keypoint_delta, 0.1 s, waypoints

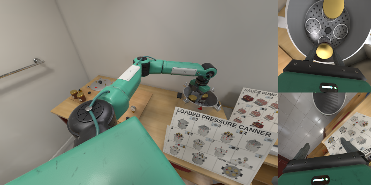R 368 308 -25, 0 100 0, -54 0 84, 110. L 383 463 473, 0 100 -1, 43 -1 -90, 56. Base. Head 57 41. Camera 1454, 0 66 75, 100 0 0

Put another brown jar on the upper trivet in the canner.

R499500500501500501501500501 L499503500497500508506500491 B500500500 E495500
